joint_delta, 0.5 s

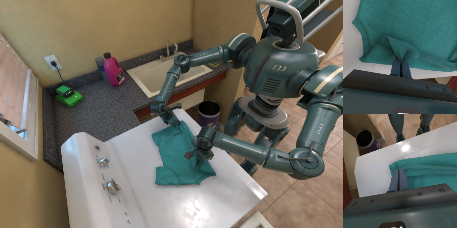R joints 84 25 -105 61 -66 97 -142, 466 -179 971, -54 3 -84, 5 100 0, 2. L joints 73 25 -82 85 -100 81 51, 499 65 980, 0 -16 -99, -12 -98 16, 3. Torso joints 503. Base. Camera 761 367 1686, -29 -64 -71, -87 48 -8

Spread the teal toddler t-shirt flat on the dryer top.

R468424500329517568416498 L497466494413502481366502 B500500500
